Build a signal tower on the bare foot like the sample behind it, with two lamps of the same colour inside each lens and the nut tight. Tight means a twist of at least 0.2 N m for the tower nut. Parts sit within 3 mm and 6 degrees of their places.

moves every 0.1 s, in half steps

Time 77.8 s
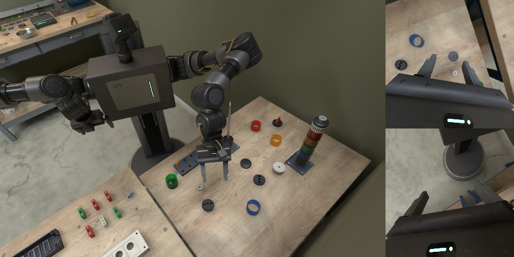C547 R382667414492592538598500522110e321594386 L503674348501591458400499495062e534599429

L531500486
hold
L500500500
L500498500
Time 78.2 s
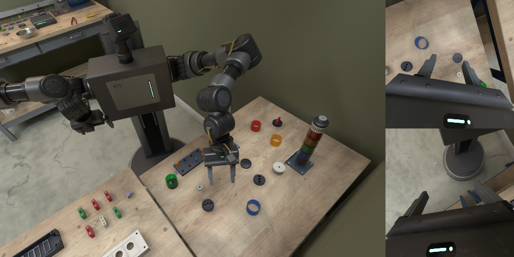C547 R382667414492592538598500522110e321594386 L507674347501592461400500495062e533600428

hold
B500500503
B500500512
B500500526
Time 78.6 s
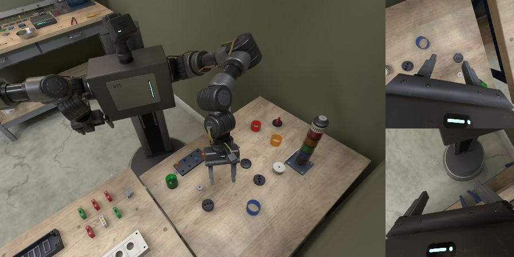C547 R382667413491592538597500523110e323594385 L508674348502592461400500494062e534600430

B500500540
L505500504 B500500551
R504500501 B500500561
R502500501 B499500568
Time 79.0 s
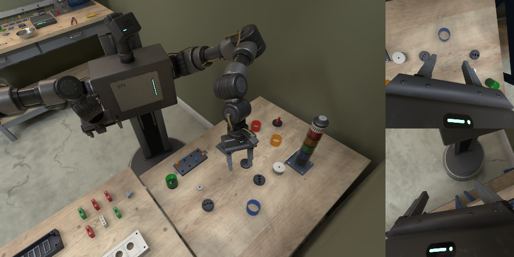C547 R394667410486592536593500536110e339594374 L528674363508592462402500480062e542600448

L501500502 B499500574
B499500579
B500500579
B499500576
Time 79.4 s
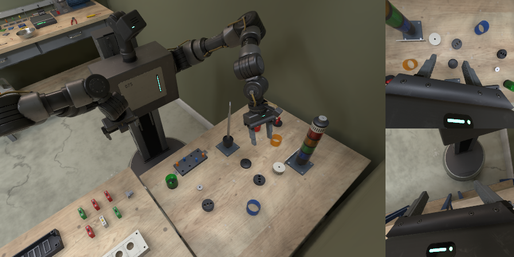C547 R412667409478592532583500556110e366594361 L554674393516592464409500459062e548600478

B499500571
B499500563
L498498499 B499500554
L499500498 B499500544
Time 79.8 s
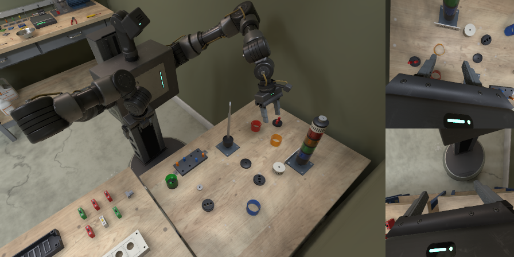C547 R428667411472592527571500571110e392594355 L570674422522592468418500442062e548600504

B499500532
L497500497 B499500518
hold
R497500497 L497498495
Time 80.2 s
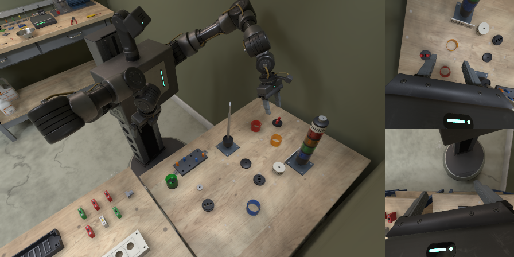C547 R433667412471592526566500575110e400594354 L574674432524592469422500437062e547600513

hold
hold
hold
R514514494500510500460
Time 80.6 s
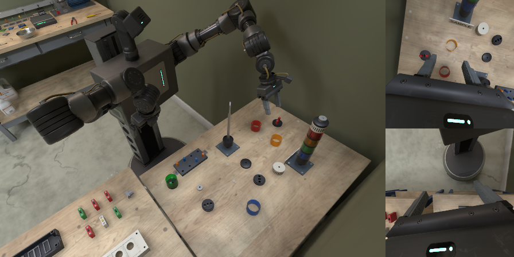C547 R433667412471592526566500575110e400594354 L573674431524592469422500437062e547600513

R529530488499520498460
R546548480499532498460
R557556475497538497460
R562560473496542499460
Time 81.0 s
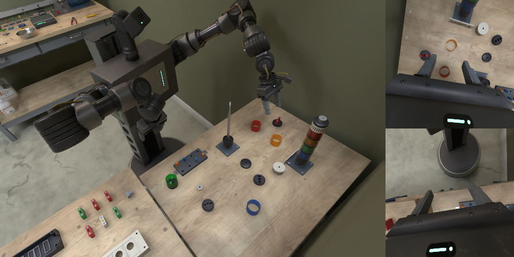C547 R440675408477593530579500561077e403601351 L573674431524592469422500437062e547600513

R562560473497542497460
R562562473497542497460
R562562473495542496470
R562562473494542498500e524540490
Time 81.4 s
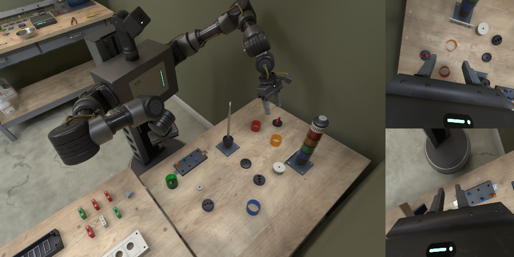C547 R452687403487594532593500537020e408610348 L573674431524592469422500437062e547600513

R562562473496542499500e523538492
R562562473496542499500
R560558472495540496500
R549550477496534499500
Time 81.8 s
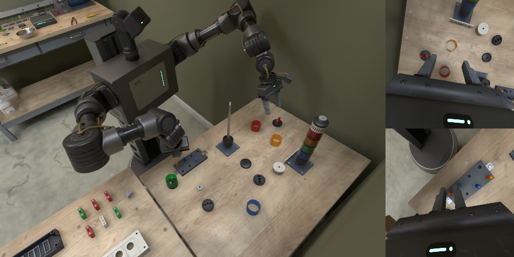C547 R464699397496595532600501510019e413618346 L573674431524592469422500437062e547600513

R537536482496526499500
R521520492498514499500
R509506497
hold
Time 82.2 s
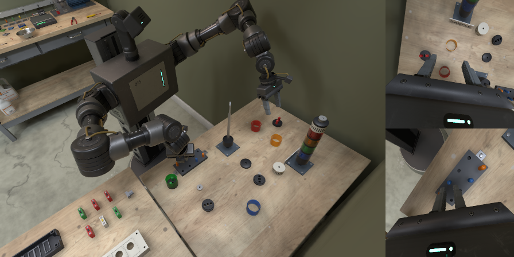C547 R470704395500595531600501498019e415622346 L573674431524592469422500437062e547600513

hold
R499514510
R500530521
R499536525
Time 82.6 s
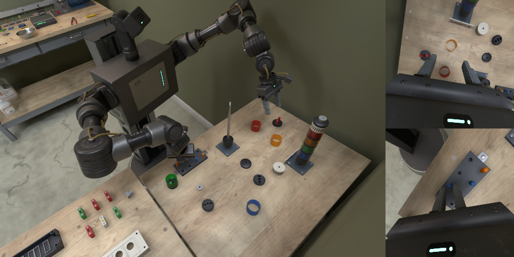C547 R470708397500595531600500498019e417624346 L573674431524592469422500437062e547600513

R500530521
R500518513
R500508506
hold
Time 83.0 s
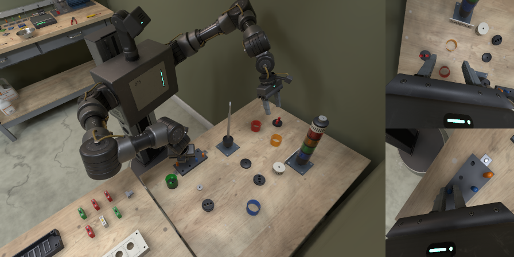C547 R470711399500595531600500498019e419627347 L573674431524592469422500437062e547600513

hold
hold
R500500500501500498481
hold
hold
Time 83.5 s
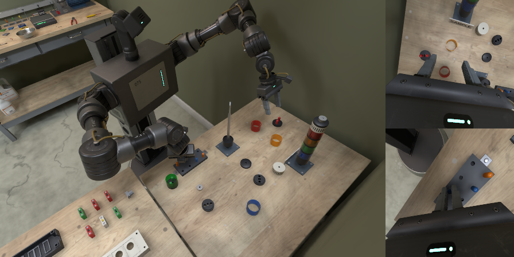C547 R470711399501595531600500498011e418627346 L573674431524592469422500437062e547600513

hold
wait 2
R500480500
R501462498500502500500
R503446490500504500500
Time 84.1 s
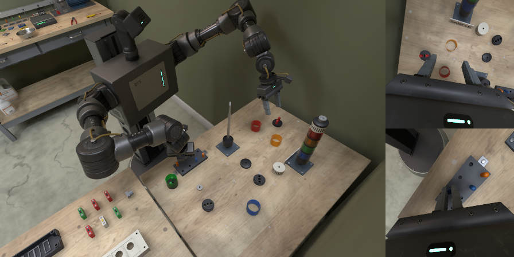C547 R470706399501595531600499498011e418625346 L573674431524592469422500437062e547600513

R509444478500508500500
R522458448499520502500
R535476417499532502500
R541492395500540500500e476500491
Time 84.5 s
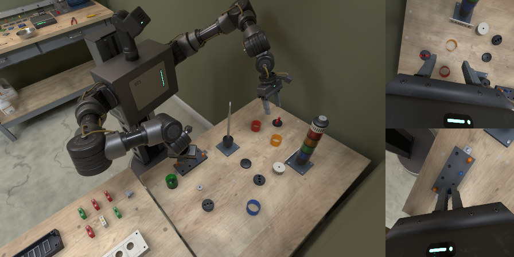C547 R475699388505595531598500482011e414621346 L573674431524592469422500437062e547600513

R545498392501542498500e481502492
R545500392498544499500
R545500392498544499500
R545500390498544499500
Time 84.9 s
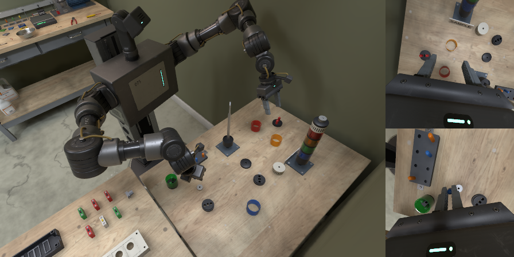C547 R483699366514595528589500454011e411621345 L573674431524592469422500437062e547600513

R545500390498542499500
R545500392498542499500
R541504397498540499500
R531522424498530499500
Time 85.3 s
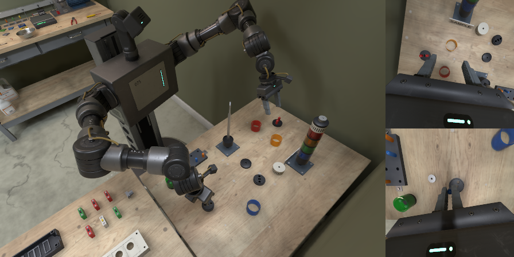C547 R491699346521595523573500432011e416623346 L573674431524592469422500437062e547600513

R520538454498518499500
R510534480500508500500
hold
hold
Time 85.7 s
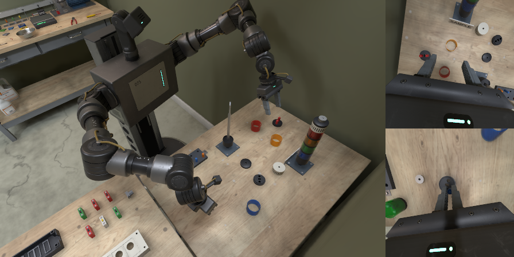C547 R493704341522595522569500428011e419627346 L573674431524592469422500437062e547600513

hold
hold
R509502511
R518506522
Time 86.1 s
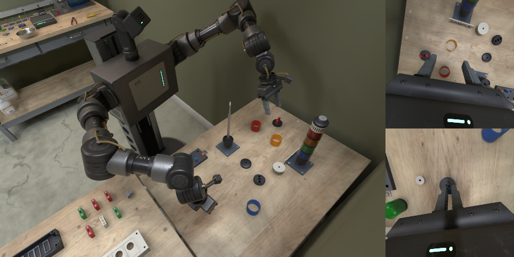C547 R494704343523595522569500428011e419627346 L573674431524592469422500437062e547600513

R522512525
R516514517
R508518509
R501518502
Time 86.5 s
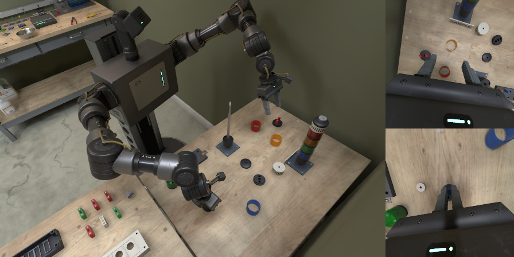C547 R497708346522595522569500428011e422629347 L573674431524592469422500437062e547600513

R500520500
R500516500
R500512500
R500504500
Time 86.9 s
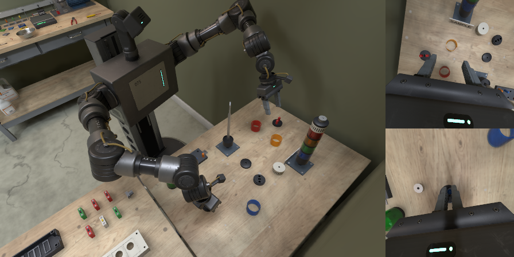C547 R497710346523595522569500428011e422631347 L573674431524592469422500437062e547600513

hold
hold
R500502500500500500510
R500502500500500500506
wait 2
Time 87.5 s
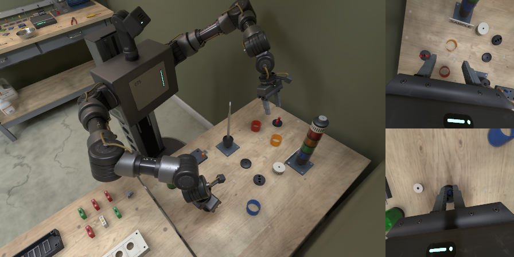C547 R497711346523595522569500428017e422631347 L573674431524592469422500437062e547600513

R500498500
hold
hold
hold
R499474502500500500503
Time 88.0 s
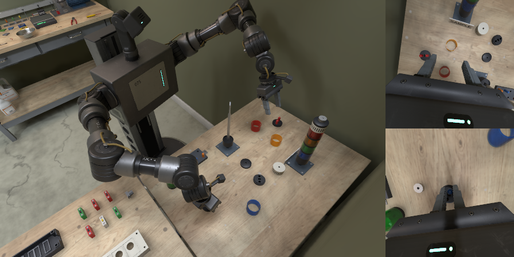C547 R497710346523595522569500428017e422631347 L573674431524592469422500437062e547600513

R497450510
R486446540
R474468574
R467488599
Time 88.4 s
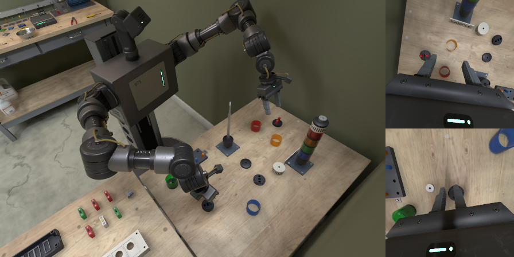C547 R495702353523595522569500428020e418626346 L573674431524592469422500437062e547600513

R464500606
R463506612e478500491
R462508614
R462506614
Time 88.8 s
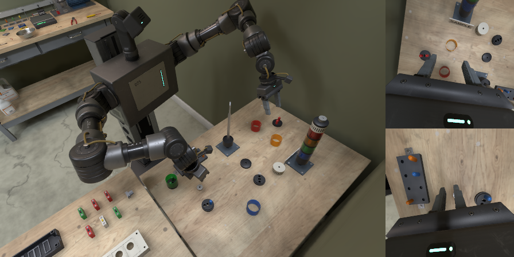C547 R488703374523595521569499428020e413626344 L573674431524592469422500437062e547600513

R464506608
R469506591
R476506568
R487502538
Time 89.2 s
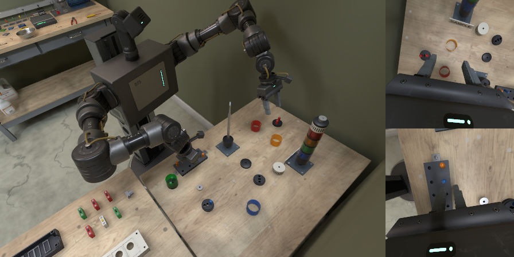C547 R482704392523595521569499428020e415627345 L573674431524592469422500437062e547600513

hold
hold
hold
hold
